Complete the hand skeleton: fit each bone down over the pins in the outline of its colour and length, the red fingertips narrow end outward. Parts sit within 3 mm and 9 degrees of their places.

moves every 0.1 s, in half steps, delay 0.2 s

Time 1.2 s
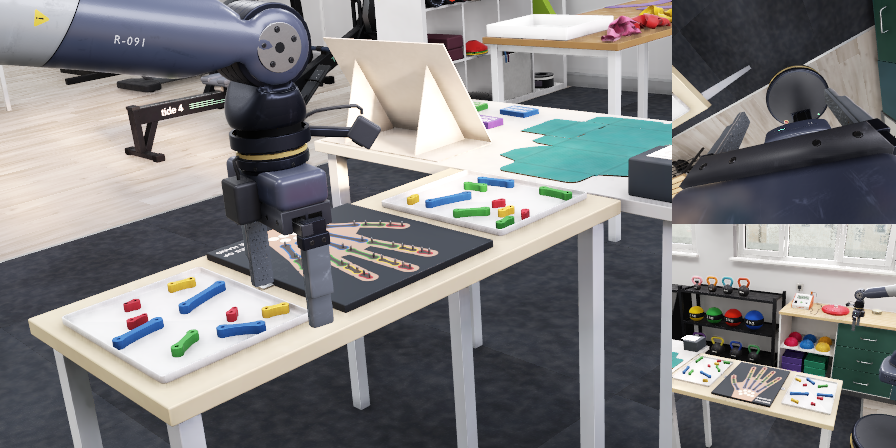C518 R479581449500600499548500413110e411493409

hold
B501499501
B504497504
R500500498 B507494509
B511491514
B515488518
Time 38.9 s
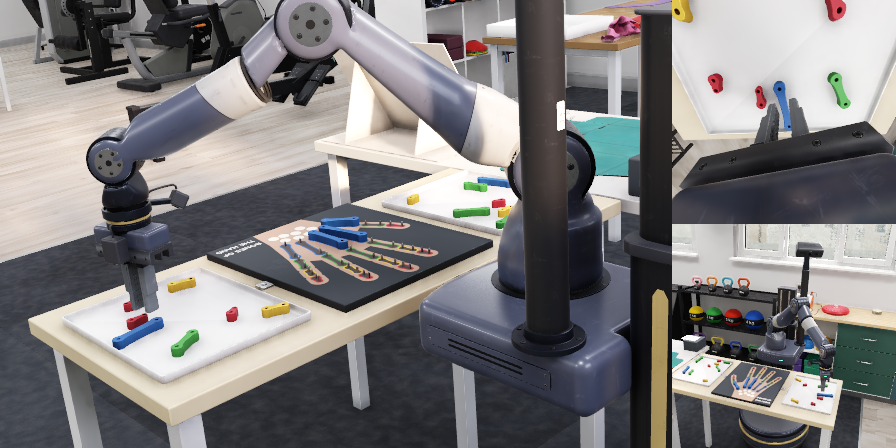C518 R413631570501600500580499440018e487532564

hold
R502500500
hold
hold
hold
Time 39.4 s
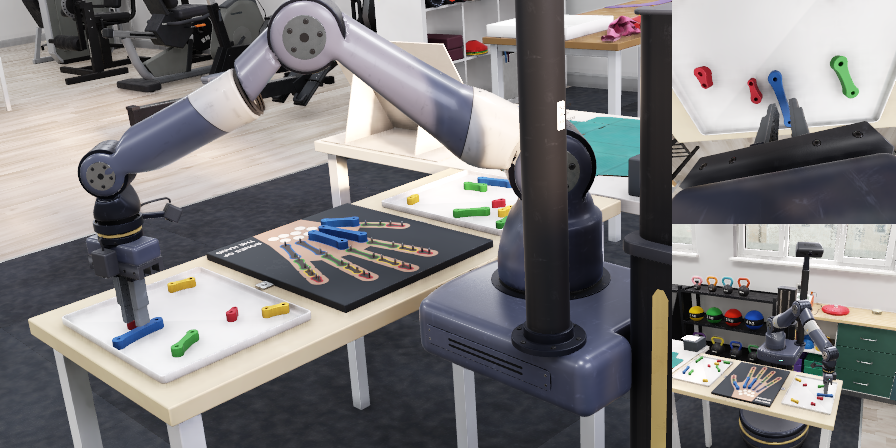C518 R412633569501600500579500438018e485534564

hold
hold
R504496501
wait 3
R502510500
R502520500
R502524500
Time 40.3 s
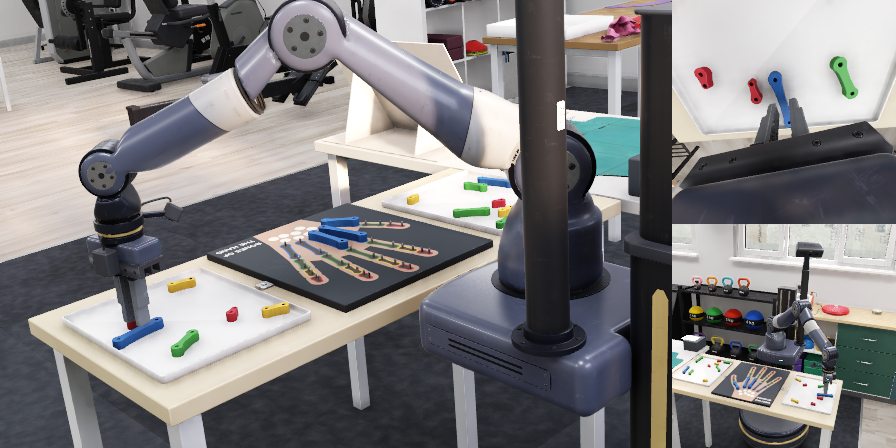C518 R412633569500600500579500438018e485534564

R502522500
R502514500
hold
hold
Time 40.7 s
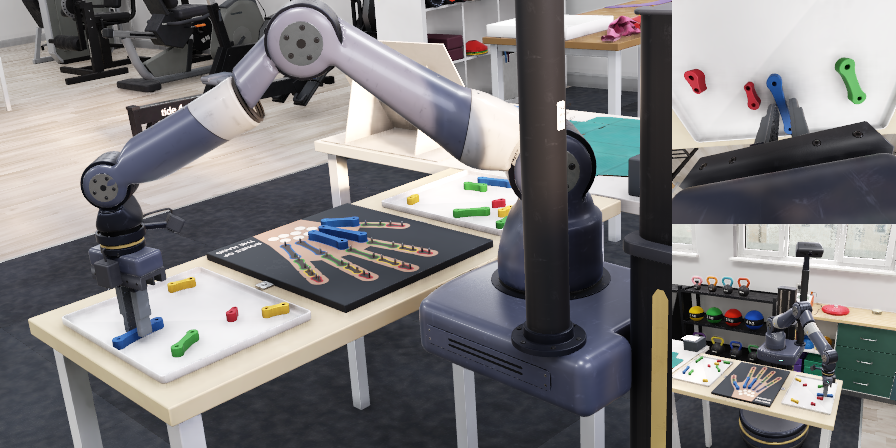C518 R412638569501600500579500438018e484536564

R502498500500500500482
hold
hold
hold
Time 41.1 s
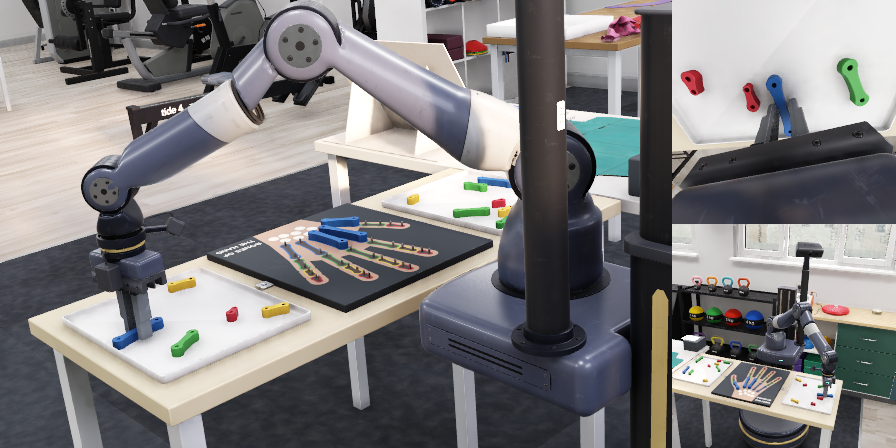C518 R412638569501600500579500438011e484536564

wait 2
R502484500
R502472500
R506460503
R511456510500496500500
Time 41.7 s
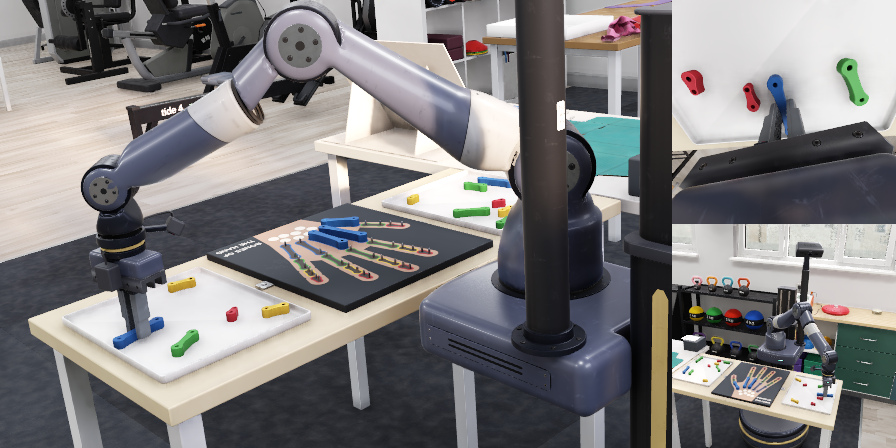C518 R412636569501600500579500438011e485535564

R527458531500486500500
R546466552500476500500
R559480569500468500500
R564492576500464500500
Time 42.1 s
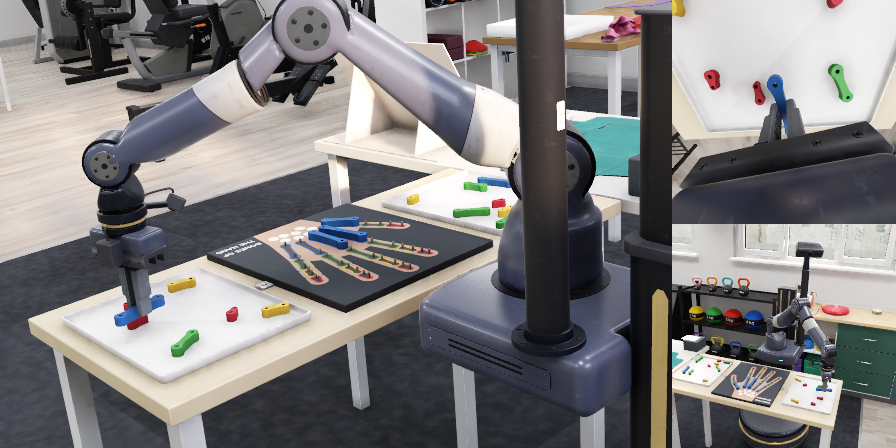C518 R416628574500600500583500444011e490527567

R568498580500462500500
R567498582500462500500
R568498580500462500500
R570498581500462500500
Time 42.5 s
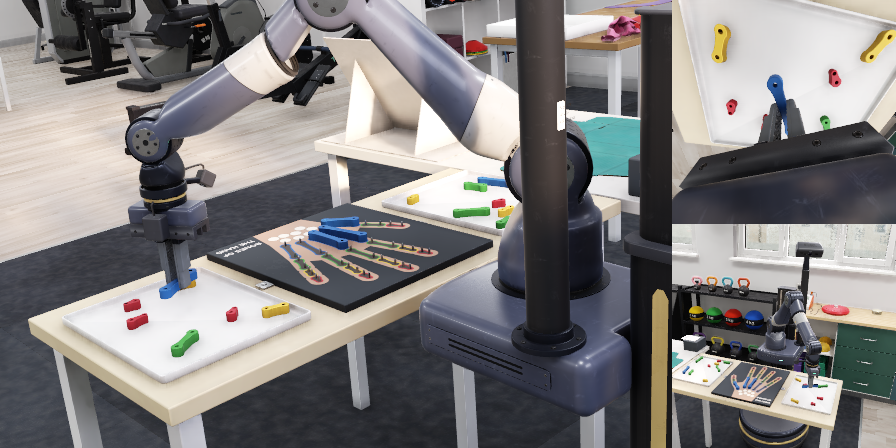C518 R430627590500600500595500468011e499520575

R570498581502462500500
R568498580502462500500
R568498580500462498500
R570500581500462498500
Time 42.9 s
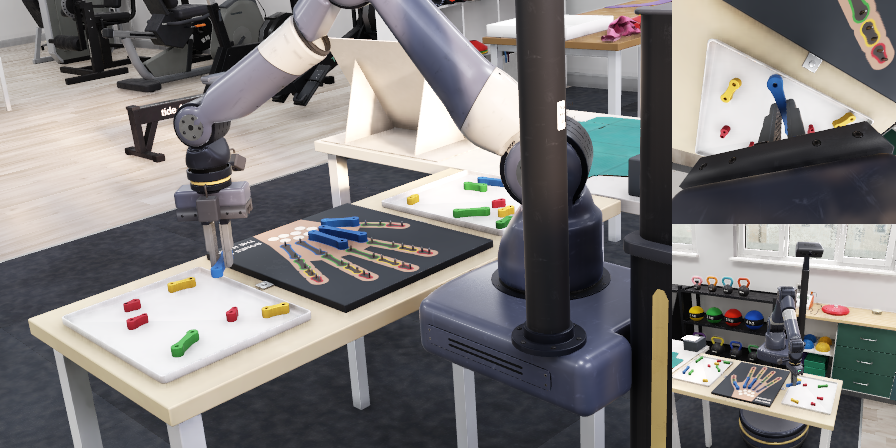C518 R445627607500600500600500496011e507515583

R570498579500462500500
R570498579500462500500
R566504578502464500500
R564508578502464500500
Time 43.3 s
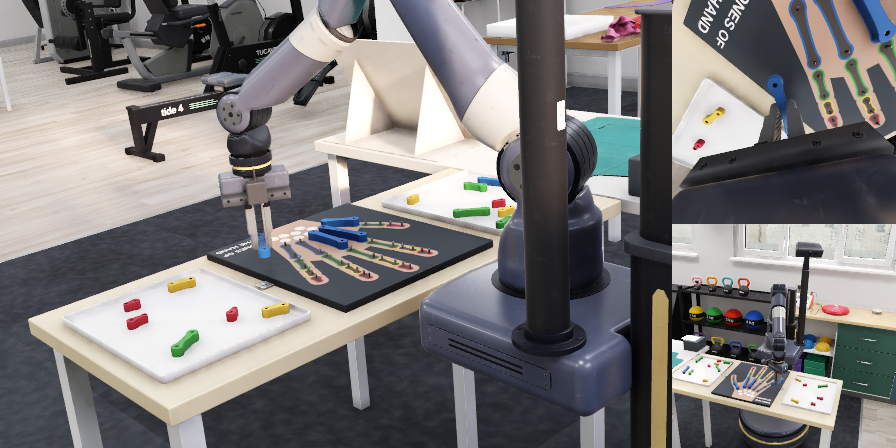C518 R460627624500600499597500525011e514512591

R556512564500468498500
R544518550500476498500
R526516529500486500500
R511512510
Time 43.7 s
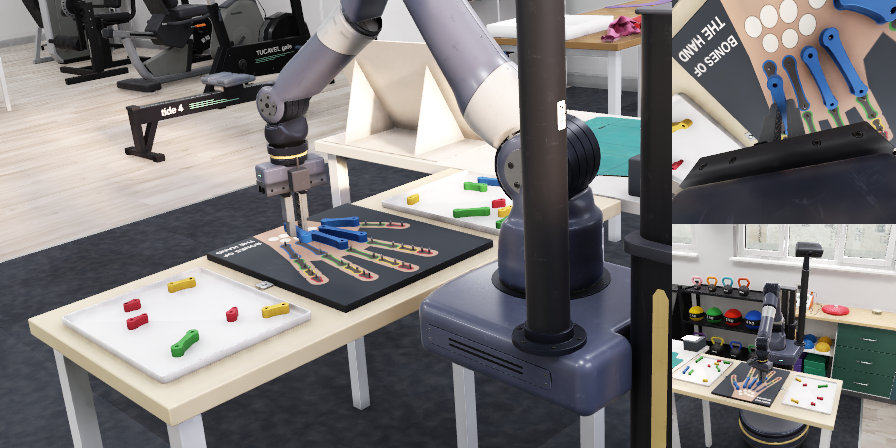C518 R473629638501600500588500548011e518513598

R504504501
R502500500
hold
hold
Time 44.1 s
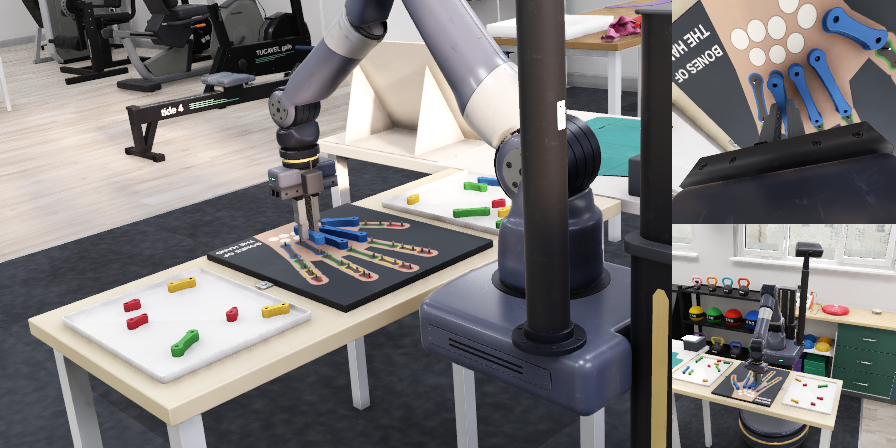C518 R475631641501600500586500551011e518514600

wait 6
R500500498
hold
hold
hold
R502504500
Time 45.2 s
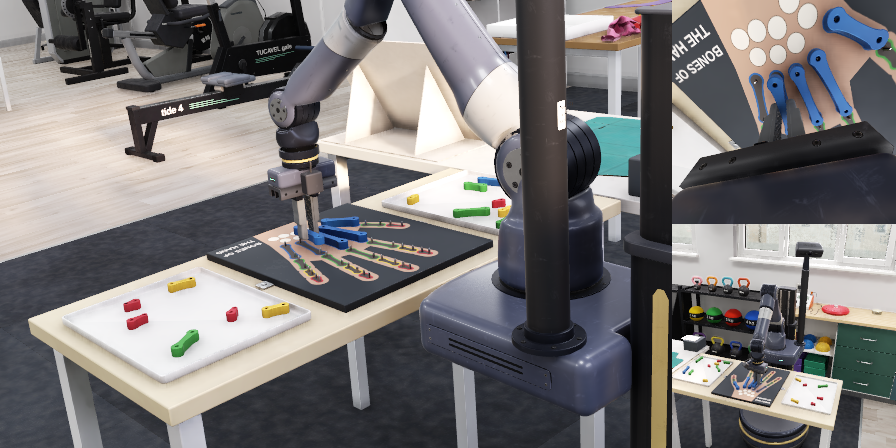C518 R475631641501600500586500551011e518514600

R502510500
R502512498
R502512498
R502514498
R502514500
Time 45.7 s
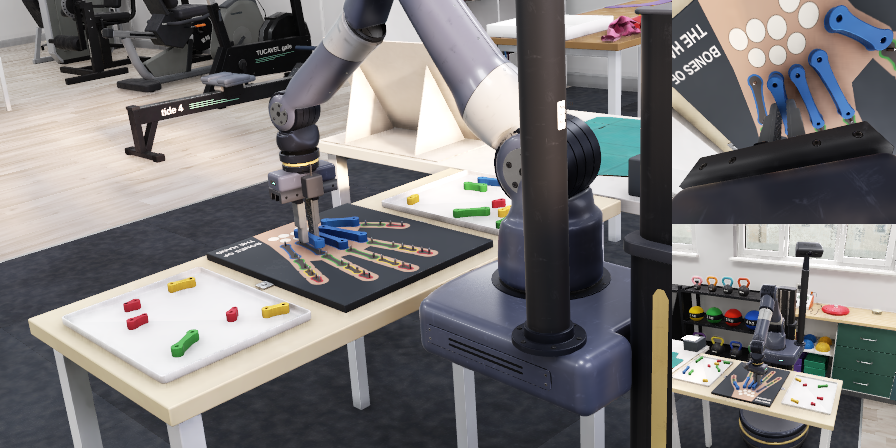C518 R475634641500600500586500551011e517515600

hold
hold
R500500500502500500510
R500500500502500500507
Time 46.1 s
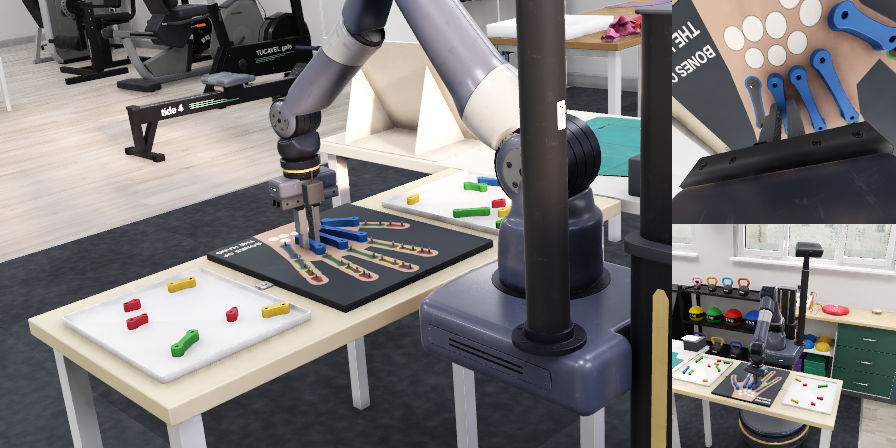C518 R475636641501600500586500551011e517516601

R502498498
hold
hold
hold
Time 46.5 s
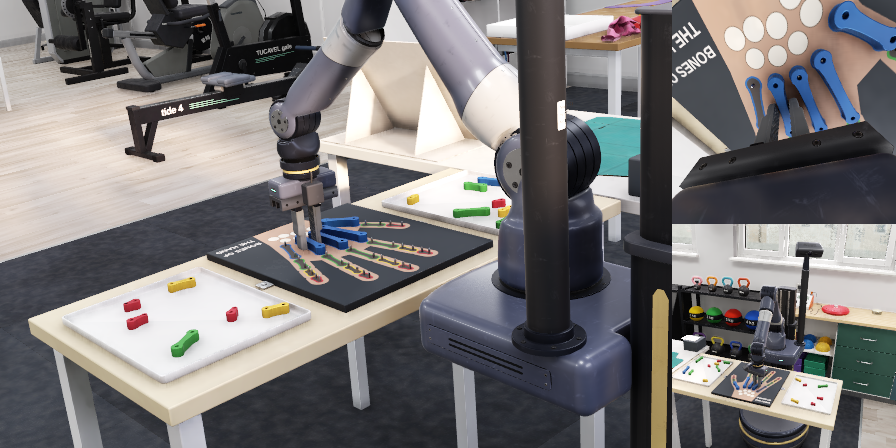C518 R475636641501600500586499551018e517516601

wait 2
R500488500
R502478500
R506468503
R513466508498498500503
R532468526500496500500
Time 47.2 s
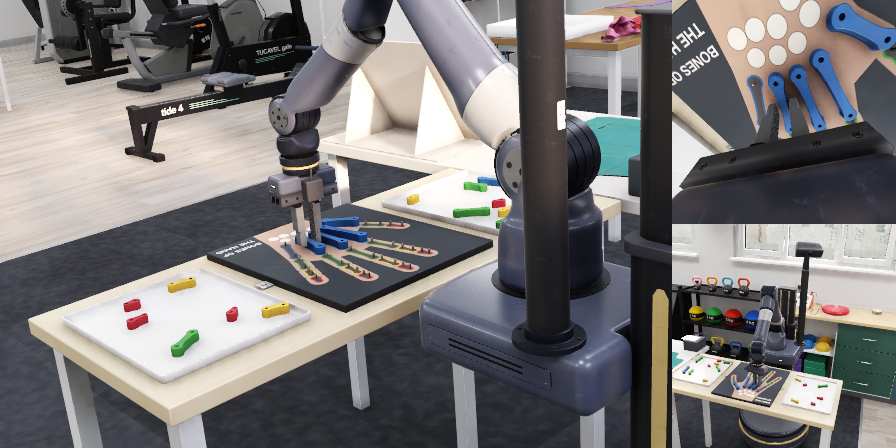C518 R475633641500600500586499551018e518514600

R556474544500494500500
R574484557500492500500
R581494564500490500500
R582500565500490500500
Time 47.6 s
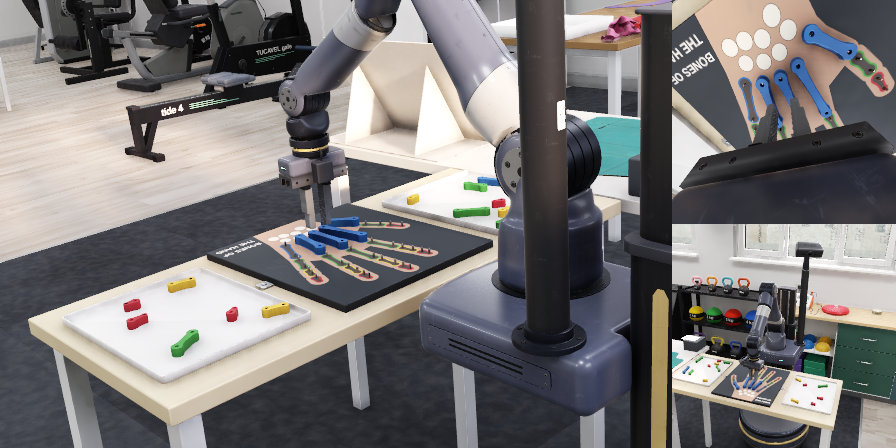C518 R483627648500600500584500554021e525511602

R584500565500492500500
R584500567500492500500
R582500566500490500500
R582498566500490500500
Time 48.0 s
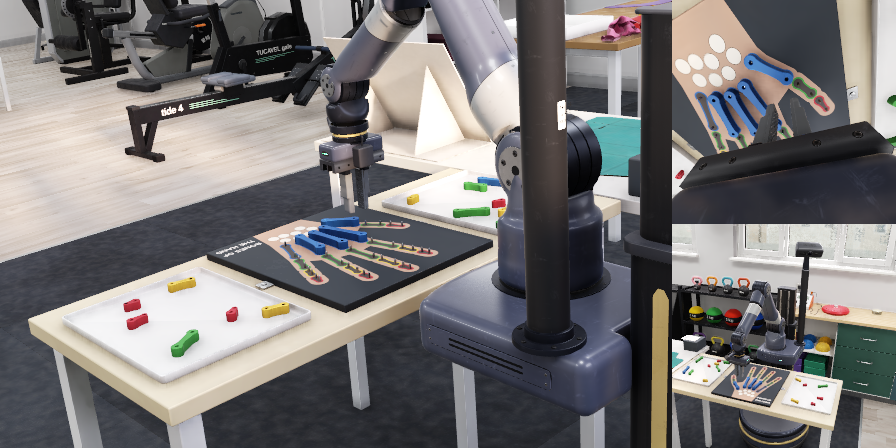C518 R501627661500600500580500560021e534512609

R584498565502490498500
R582500565502490498500
R581498564500490500500
R582498565500492500500
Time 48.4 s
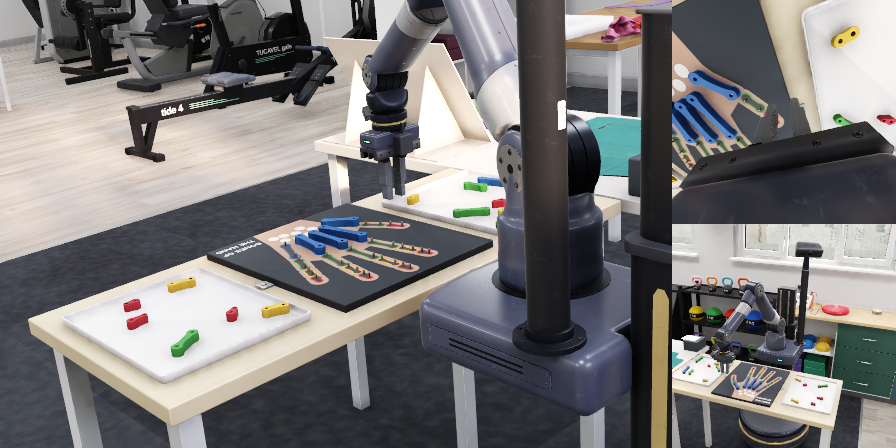C518 R519627676500600500575500566021e542515616

R582500565500492498500
R582500565502490498500
R581498564502490500500
R582498565500490500500
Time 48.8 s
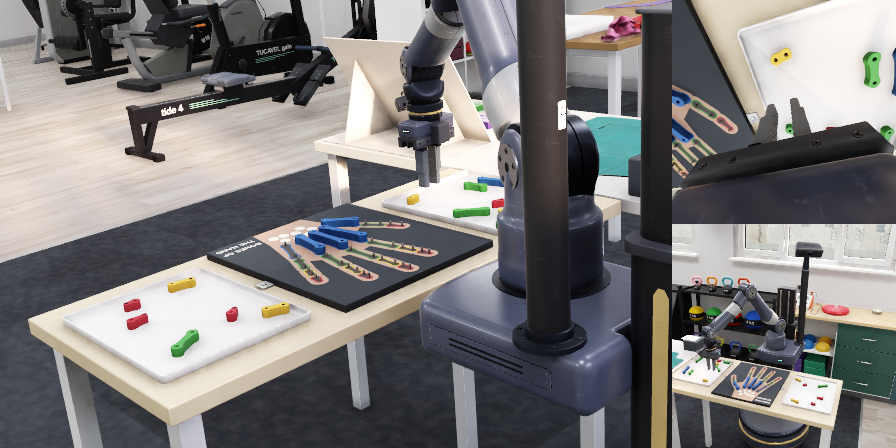C518 R537627690500600499571500571021e550520624

R581500564500492500500
R582506565502492500500
R579512562502490498500
R568520552500492498500
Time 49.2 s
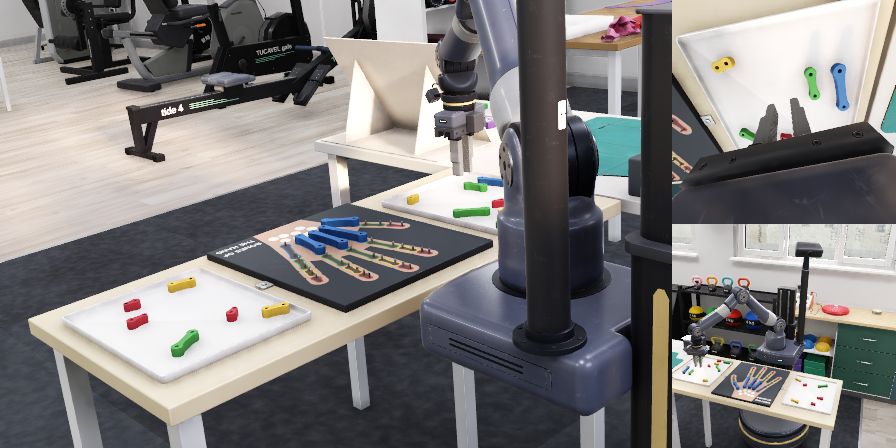C518 R555627704500600499565501576021e559528632

R550524539500494500500
R529520521
R511514508
hold
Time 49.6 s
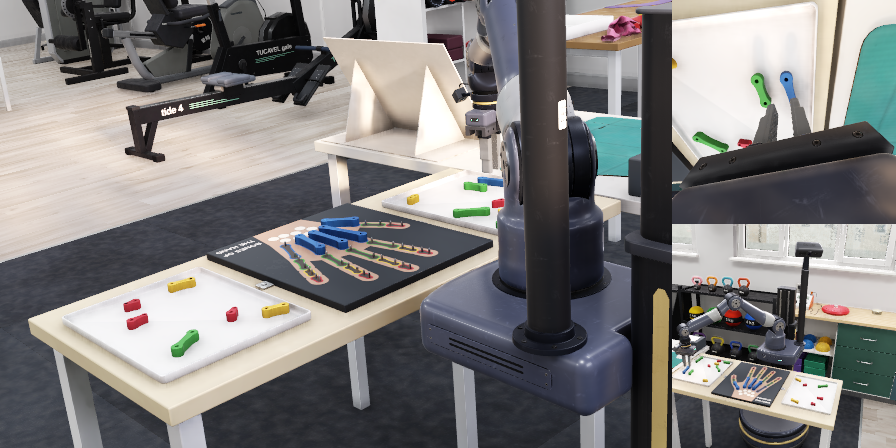C518 R568632714500600499561501579021e565538638

R500500500
hold
hold
hold
hold
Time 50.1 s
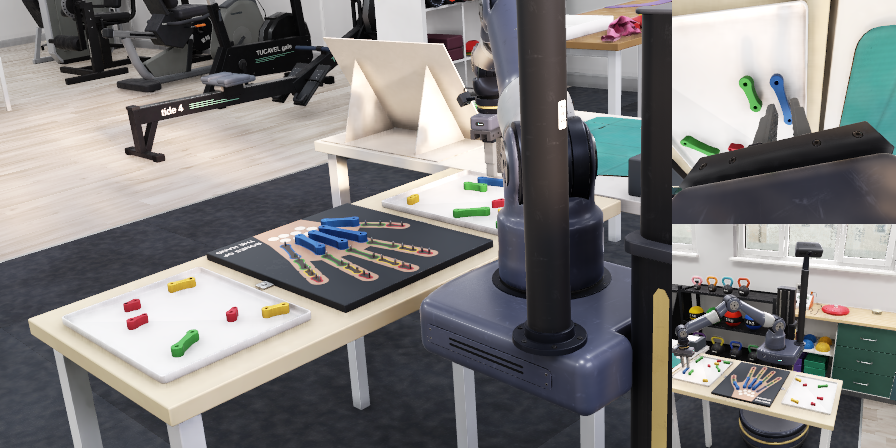C518 R569633715500600499561501579021e565539639

R498498498
hold
R498498498
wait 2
R500508498
R500520498
R500526498
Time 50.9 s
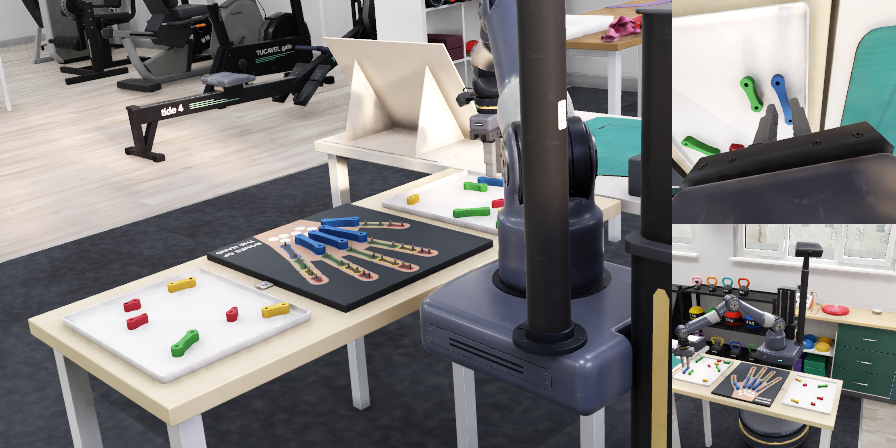C518 R569634715500600499561500579021e565539639

R500522498
R500512498
hold
hold
